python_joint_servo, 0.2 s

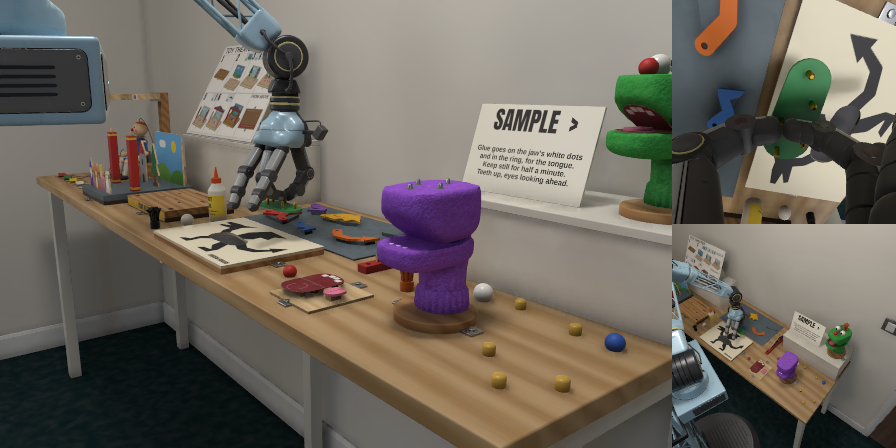R joints -83 63 -51 108 68 50 143, 489 443 88, -4 -2 -100, -85 -52 4, 0, tips 0 -14 158, 30 114 166, 0 8 160, -30 107 170. Torso joints 607. Camera 186 -746 313, 32 92 -22, 94 -33 -1
arm.servo_j([-1.452, 1.101, -0.885, 1.882, 1.179, 0.864, 2.495])
arm.gripper.move(0.000)
arm.move_thumb(0.000, -0.014, 0.158)
arm.move_index(0.030, 0.114, 0.166)
arm.move_middle(0.000, 0.008, 0.160)
arm.move_ring(-0.030, 0.107, 0.170)
torso.move(0.607)

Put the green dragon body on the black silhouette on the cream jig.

arm.servo_j([-1.541, 1.078, -0.866, 1.954, 1.206, 0.825, 2.551])
arm.move_thumb(0.000, -0.012, 0.157)
arm.move_index(0.030, 0.115, 0.166)
arm.move_middle(0.000, 0.005, 0.158)
